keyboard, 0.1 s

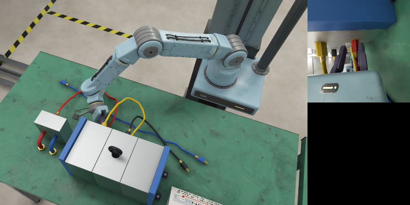R -150 1022 476, 28 22 -93, -34 93 12, 30. Base. Camera 1069, 5 85 52, 100 -6 0

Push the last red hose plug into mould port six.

> a11 r19 w11 q1 j1
